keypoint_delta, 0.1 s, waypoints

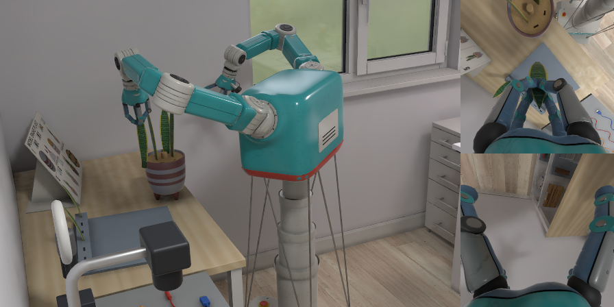R -80 663 2342, -35 93 9, -91 -37 19, 126, tips 0 -94 107, 94 0 109, 0 95 109, -95 0 109. L -326 564 1831, 3 98 20, 95 -9 30, 0, tips 0 6 122, 6 0 123, 0 -7 122, -7 0 122. Base. Camera 920, -2 35 94, 100 5 0

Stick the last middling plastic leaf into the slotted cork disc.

R499500500503499501501501499t500499500i501500499m500500500r501500500 L531492557503493526502499510t501487492i476500482m502521485r521500485 B500500500
